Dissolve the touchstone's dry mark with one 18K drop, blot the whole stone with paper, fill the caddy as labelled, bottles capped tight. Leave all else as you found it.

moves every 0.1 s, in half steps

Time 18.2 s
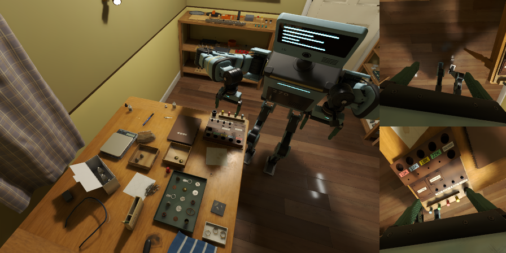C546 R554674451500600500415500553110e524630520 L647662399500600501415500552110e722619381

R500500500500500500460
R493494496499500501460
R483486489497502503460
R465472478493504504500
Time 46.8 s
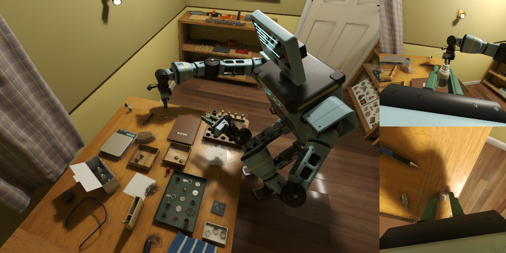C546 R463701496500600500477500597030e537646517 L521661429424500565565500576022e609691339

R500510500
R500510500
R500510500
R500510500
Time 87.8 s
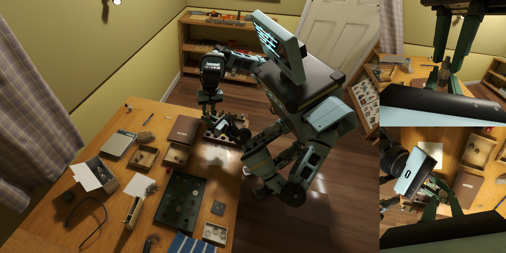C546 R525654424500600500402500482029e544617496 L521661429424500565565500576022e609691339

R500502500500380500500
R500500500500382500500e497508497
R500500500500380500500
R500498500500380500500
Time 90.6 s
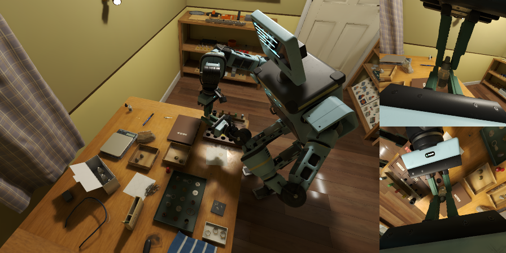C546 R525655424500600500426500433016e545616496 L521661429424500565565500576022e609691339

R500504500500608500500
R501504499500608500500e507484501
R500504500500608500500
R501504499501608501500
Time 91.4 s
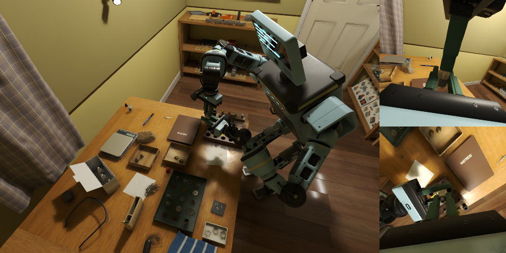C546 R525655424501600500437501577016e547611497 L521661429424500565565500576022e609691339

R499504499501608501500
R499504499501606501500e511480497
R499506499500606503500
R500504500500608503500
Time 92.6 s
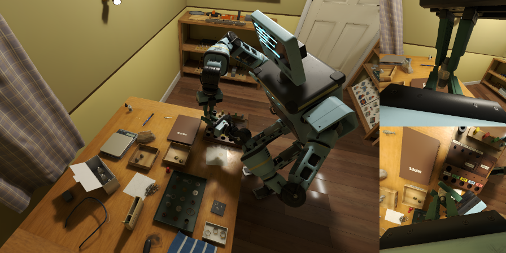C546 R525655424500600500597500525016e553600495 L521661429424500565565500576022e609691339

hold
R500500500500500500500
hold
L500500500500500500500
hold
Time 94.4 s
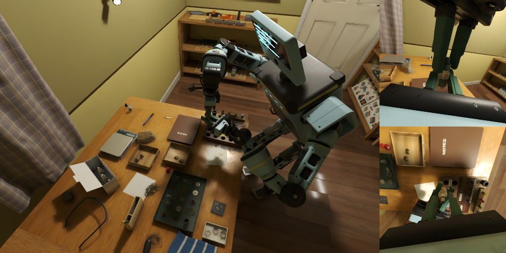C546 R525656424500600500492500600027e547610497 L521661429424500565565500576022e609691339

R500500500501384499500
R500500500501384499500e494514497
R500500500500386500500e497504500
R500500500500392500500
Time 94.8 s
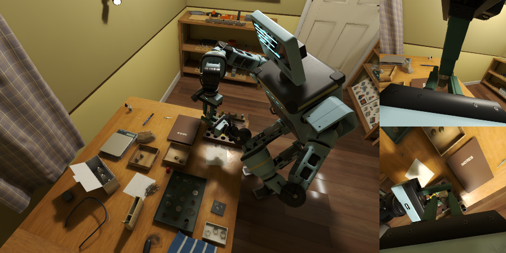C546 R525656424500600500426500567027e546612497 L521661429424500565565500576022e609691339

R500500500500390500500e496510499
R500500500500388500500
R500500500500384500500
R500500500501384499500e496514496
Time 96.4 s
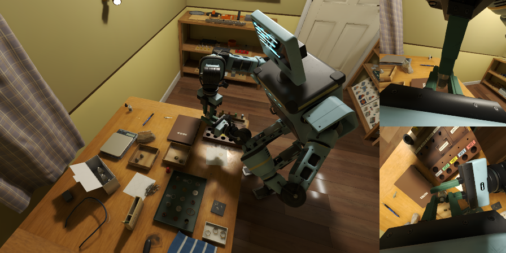C546 R525655424500600500571500429027e543622495 L521661429424500565565500576022e609691339

R500500500500502500473
hold
hold
hold
hold
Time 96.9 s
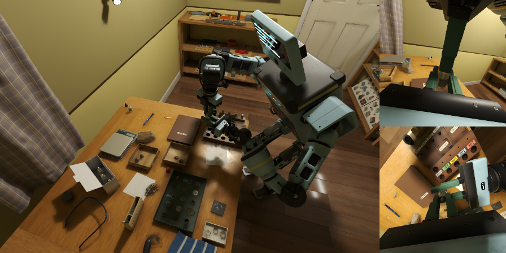C546 R525655424500600500570500429016e543622495 L521661429424500565565500576022e609691339

hold
R501500499500510500500
R501500499500548500500e503490500
R501500499499588501500
R500500500499606501500
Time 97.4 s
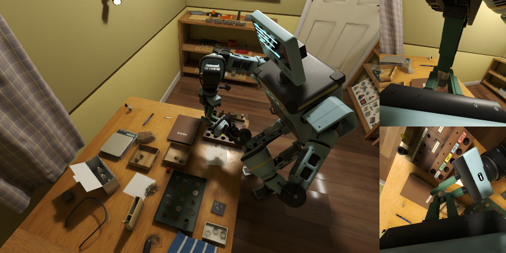C546 R525655424500600500543500409016e543621495 L521661429424499565565500576022e609691339

R500500500500610500500e503490503
R500500500500608500500
R500500500501608501500
R500500500501608501500e506486503
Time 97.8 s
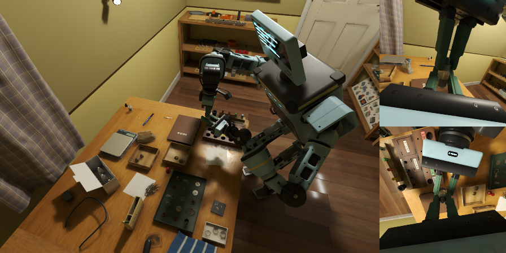C546 R525655424500600499464499407016e543619496 L521661429424499565565500576022e609691339

R500500500501608501500
R501500499500610500500e506484500
R501500499500608500500
R501500499501608499500
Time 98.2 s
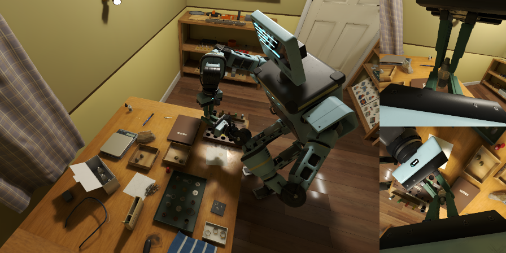C546 R525656424500600499411499454016e544616497 L521661429424499565565500576022e609691339

R500500500501608499500e507484498
R500500500500608500500
R501500499500608500500
R501500499500610500500e507486498
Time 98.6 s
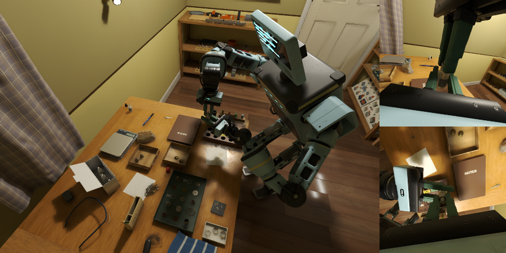C546 R525656424500600500409500541016e545613497 L521661429424499565565500576022e609691339

R499500499500608500500
R500498500500608500500e510478498
R500498500501604501500
R500500500501588501500
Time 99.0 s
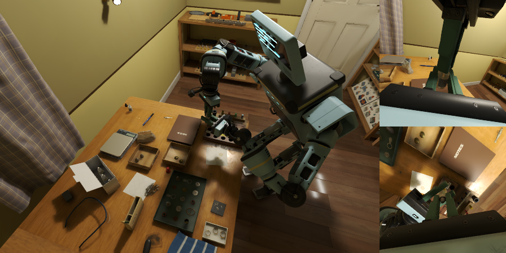C546 R525656424501600500466500594016e547609497 L521660429424499565565500576022e609691339

R499500499500570503500
R499500499500562503500
R500500500500560500500e507486496
R501500499500560500500
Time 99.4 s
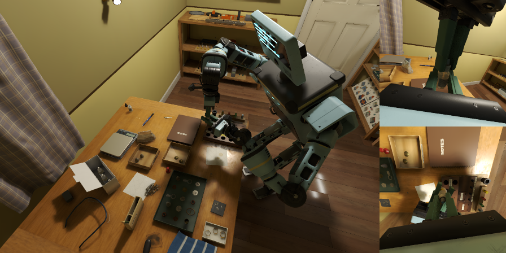C546 R525656424500600500509500600015e548608497 L521661429424499565565500576022e609691339

R501498499500558500500
R500500500500544500500
R500500500500530500500
R500500500500522500500
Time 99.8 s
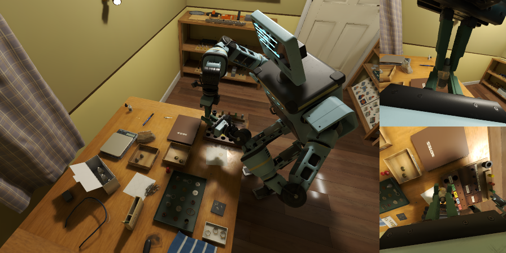C546 R525656424500600500545500589015e549606497 L521661429425499566566500575022e609691338

R499498499500522500500
R500500500500494500500 L500500500500500500500
hold
hold
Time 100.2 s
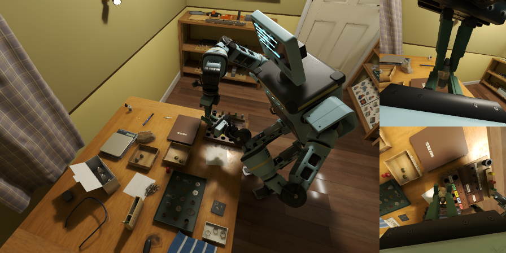C546 R525656424500600500546500589015e549607497 L521661429424500566566499576022e609691338

hold
hold
L500500500500500500528
hold
hold
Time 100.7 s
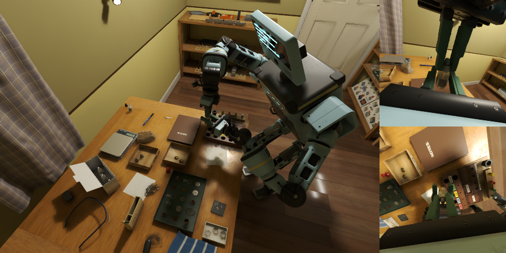C546 R525656424500600500545500589015e549607497 L521661429424500565565499576036e609691339

hold
hold
hold
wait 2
L503500497
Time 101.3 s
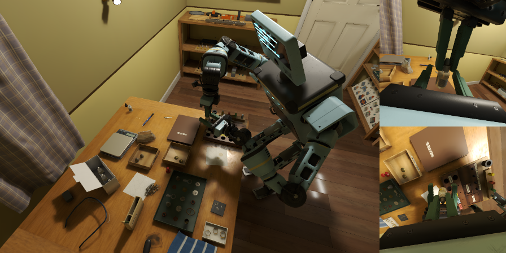C546 R525656424500600500545500589015e549607497 L521661429424500566566499576050e609691339

L508500494
L522500482
L540500466
R502500507 L548502455497498494500
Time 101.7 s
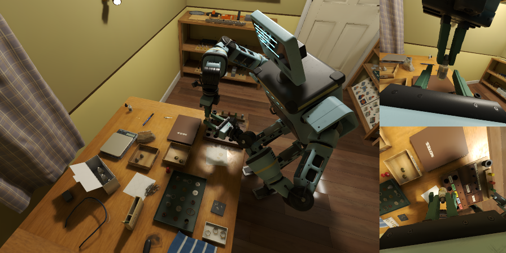C546 R525656424500600500545500589015e549607497 L527661423424500565565499576050e614690334

R503500523 L544504454490494485500
R504500551500496500500 L531508458479488472500
R508502582500490500500 L515512464469480457500
R510508606500482500500e483512611 L502516469465474444500
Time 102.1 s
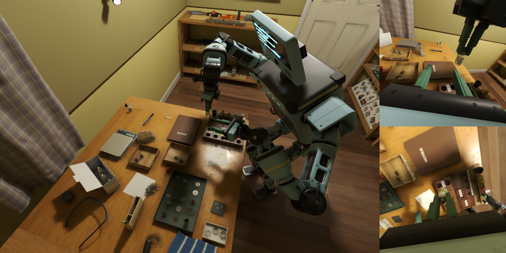C546 R527656437499600500541501591015e547606508 L532663415421530554556498583050e617680326

R512514619501472499500 L501516470463472437500
R513520626501464499500 L502518469464472433500
R515522627501460499500 L505516469468472432500
R515524627501458499500e520528621 L509512470471472431500
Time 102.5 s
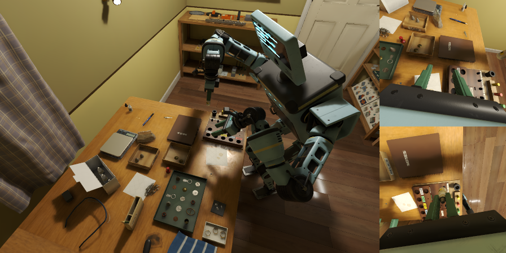C546 R530661464499600499515501599015e546611535 L533667408439575526537497593050e600664331

R515526624501458499500e530530617 L512510473475472430500e431420547
R515524624501458499500e537536615 L513510474478474430500e446404540
R512522621501458499500e545540606 L512510476483476434500e465404531
R511520604501464499500 L511518477487478447500e478426523
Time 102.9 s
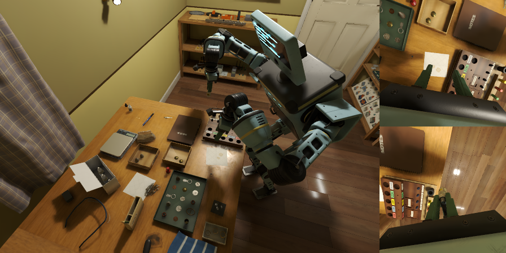C546 R533665487500600499487501599015e554619560 L536669403476597507520498598050e588646339

R508514573501474499500 L507530484493484463500e489456514
R504508542503486500500 L504542487495492479500e499488501
R502504516 L500550489498498490500e503508497
L500556492500498494500e504524493
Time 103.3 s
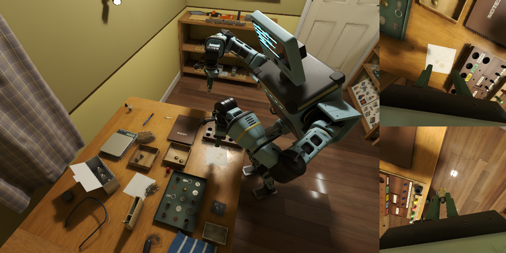C546 R534667498500600500475500597015e560623569 L536679400495600501512499599050e587641341

R501498499500500500500 L498554493500498497500
R500500500 L501556493500498497500
L501552493500498497500
L500554492498498496500
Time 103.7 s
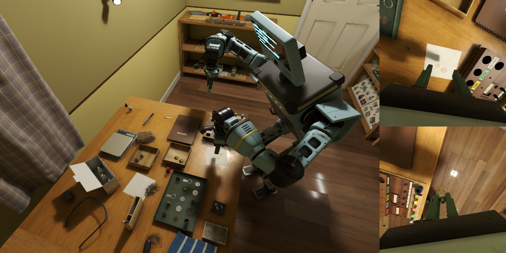C546 R534667498500600500475500597015e559623569 L537689399497600501511499599050e588647339

L498550493
L500544494500500497500
L501532496500500497500
L500518497
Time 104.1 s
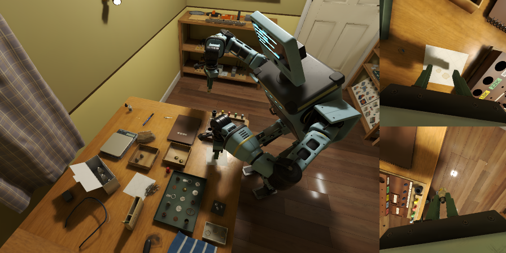C546 R534667498500600500475500597015e559623569 L537699397500600500510500599050e588652339

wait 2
L500500500
hold
L500502500
L501504501
L504506501
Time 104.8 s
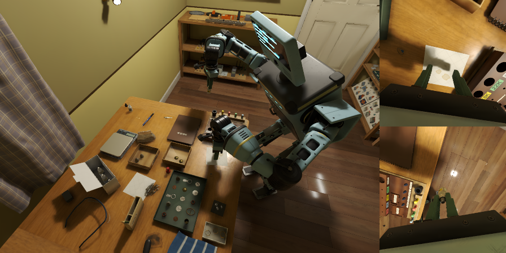C546 R534667498500600500475500597015e559623569 L537700397500600500510500599050e589653339

L507508501
L507510501500498500500
L504510501
L504510501
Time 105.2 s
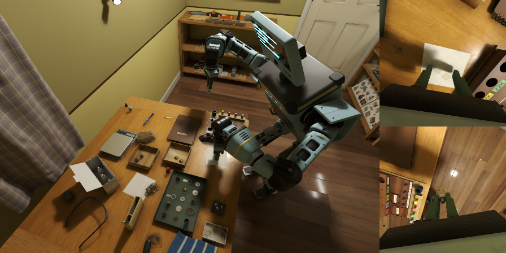C546 R534667498500600500475500597015e559623569 L538702397500600500509500600050e589654339

L504508501
L503508503
L501510501
L500510500
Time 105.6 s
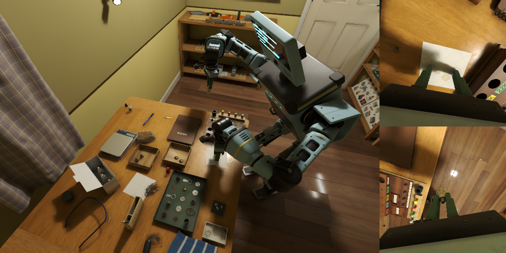C546 R534667498500600500475500597015e559623569 L538703398500600500509500600050e589655339

L500508500
L500506500
L500506500
L500500500
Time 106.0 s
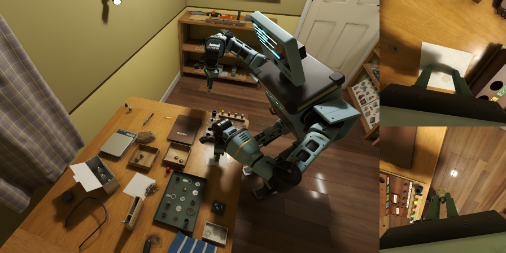C546 R534667498500600500475500597015e559623569 L539705398500600501509499600050e590656339

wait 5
L500504500
L500508500
hold
hold
L500508500500500500490
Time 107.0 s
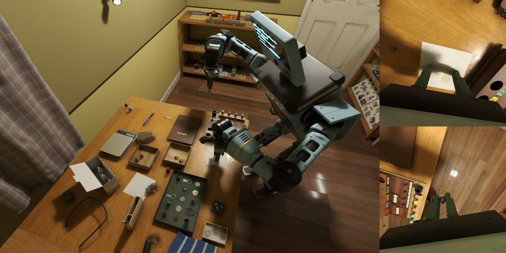C546 R534667498500600500475500597015e559623569 L538705398500600501510499600050e590656339

L500508500500500500490
L500508500499500499490
L500508500499500499490
L501508499500500500490
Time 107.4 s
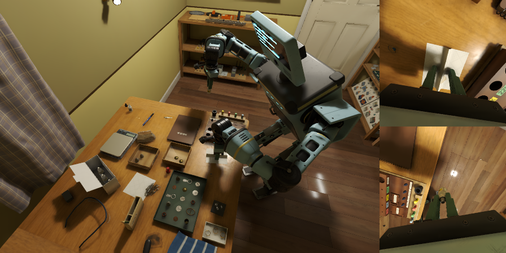C546 R534667498500600500475500597015e559623569 L538705398500600501510499600030e589656339

L500508497500500500490
L500508497499500499490
L501508499499500499490
L501508499500498500490
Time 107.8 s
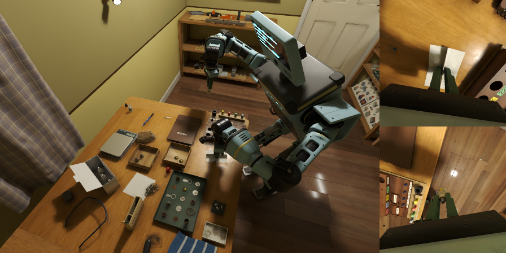C546 R534667498500600500475500597015e559623569 L538705398500600501510499600011e589656339

L501508499500498500495
L501508499500500500495
hold
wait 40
L501502499
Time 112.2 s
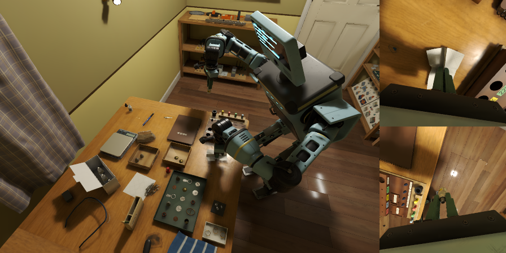C546 R534667498500600500475500597015e559623569 L538705398499600501509499600002e590656339

L501492499
L500472494
L498452490500498500500
L497436480500496500500
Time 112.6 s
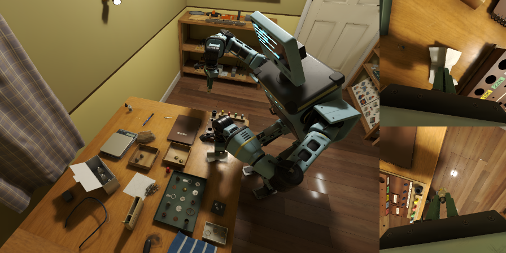C546 R534667498500600500475500597015e559623569 L538698396500600501508499600002e590654338

L495426473500494500500
L496420469500494500500
L496420466500494500500e512442487
L496426458500488500500e518434484
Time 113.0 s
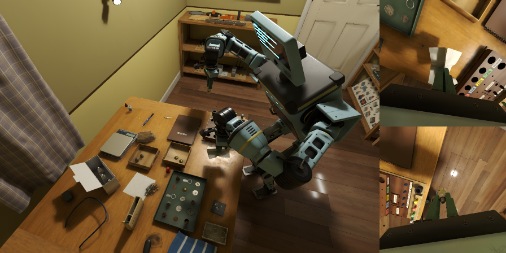C546 R534667498500600500475500597015e559623569 L537681389499600501503499600002e591644336

L496438446499478499500e522450482
L492460424500462497500
L487480400500446500500
L487494386500436500500
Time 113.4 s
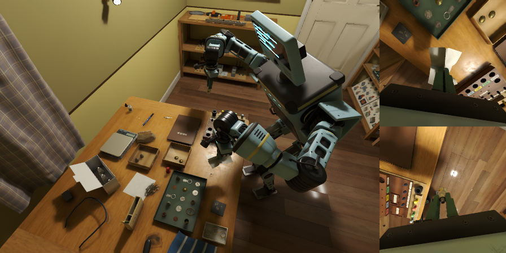C546 R534667498500600500475500597015e560623569 L535673374500600500477500597002e598638331

L487500383500432500500
L487510394500440500500
L491518411499454499500
L493530438497472500500e517504488
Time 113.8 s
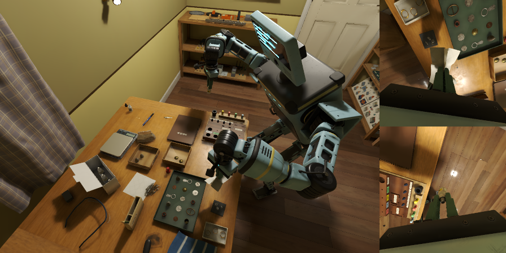C546 R534667498500600500475500597015e560623569 L532676350501600501436500577002e604639326

L496540460499488501500e512510490
L498544470499496501500
L498546473500498500500
L496546475500498500500
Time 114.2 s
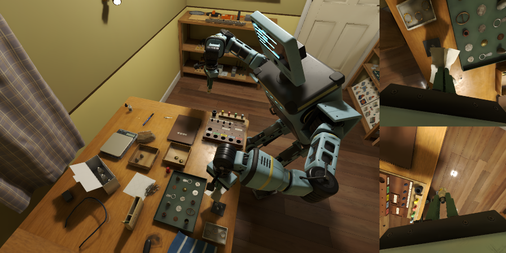C546 R534667498500600500475500597015e559623569 L532684344500600500433500574002e606643324

L496546475
L496546475
L496546475500498500500
L496544475
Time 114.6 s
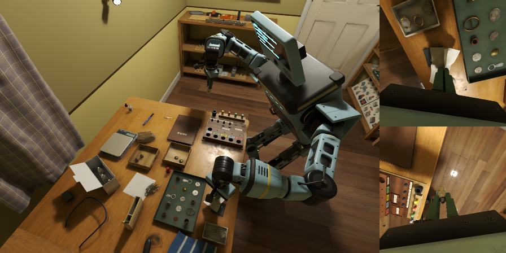C546 R534667498500600500475500597015e559623569 L531695338500600500432500573002e607647323

L498542476499498501500
L498532482
L498518490500498500500
L498508496
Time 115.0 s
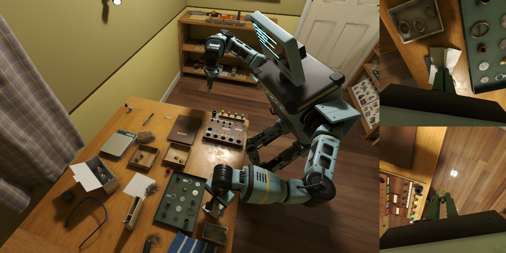C546 R534667498500600500475500597015e559623569 L530701334500600500431500572002e608650323

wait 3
L500500500
L500502500
L500504500
L500504500
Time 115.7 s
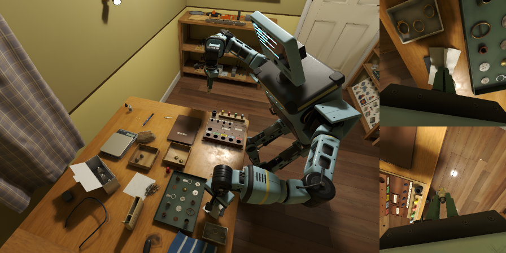C546 R534667498500600500475500597015e559623569 L530702334500600500431500573002e607650323

L500504500
L500506500
L500506500
L500504500
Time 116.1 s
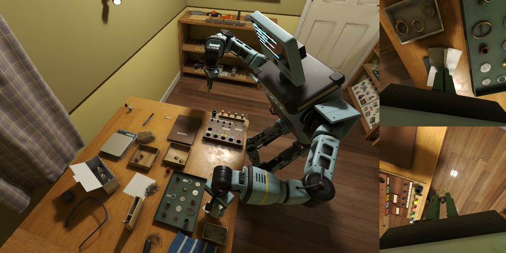C546 R534667498500600500475500597015e559623569 L530703334500600500431500572002e608651323

L500504500
L500504500
L500504500e497494500
L500506500
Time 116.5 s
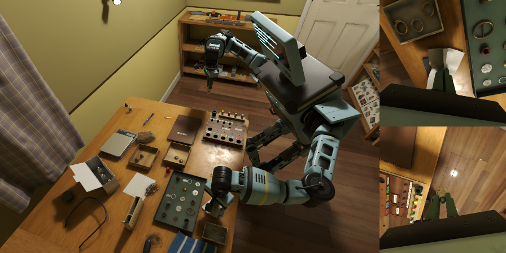C546 R534667498500600500475500597015e559623569 L530704334500600500431500573002e607650323

L500500500
hold
hold
hold
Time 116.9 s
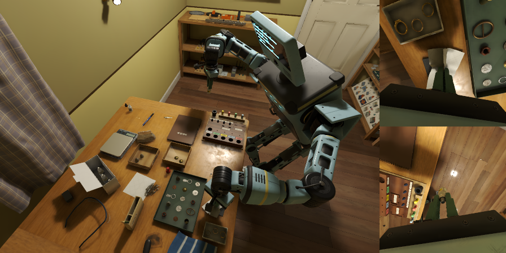C546 R534667498500600500475500597015e559623569 L530704334500600500431500572002e608650323

hold
hold
hold
L500500497
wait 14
L500498500
